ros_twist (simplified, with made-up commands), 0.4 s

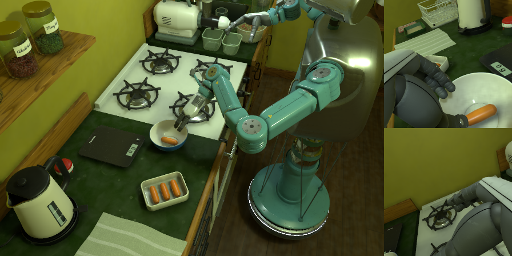R 392 33 322, 38 80 -46, 89 -46 -6, 96, tips 15 -12 123, 21 106 124, 4 106 125. L 518 372 120, 44 7 -89, -5 -99 -10, 38, tips 15 -20 124, 21 -73 125, 4 -73 125. Camera 191 1178 982, 23 -66 -72, -95 -32 -1

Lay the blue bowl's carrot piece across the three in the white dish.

right_twist: {linear: {x: 0.000, y: 0.000, z: 0.000}, angular: {x: 0.00, y: 0.00, z: 0.00}}
right_gripper: {position: 0.096}
right_thumb: {thumb_x: 0.000, thumb_y: 0.000, thumb_z: 0.000}
right_index: {index_x: 0.000, index_y: 0.000, index_z: 0.000}
right_middle: {middle_x: 0.000, middle_y: 0.000, middle_z: 0.000}
left_twist: {linear: {x: 0.044, y: 0.023, z: -0.074}, angular: {x: 0.00, y: 0.00, z: 0.00}}
left_gripper: {position: 0.038}
left_thumb: {thumb_x: 0.000, thumb_y: 0.000, thumb_z: 0.000}
left_index: {index_x: 0.000, index_y: 0.000, index_z: 0.000}
left_middle: {middle_x: 0.000, middle_y: 0.000, middle_z: 0.000}
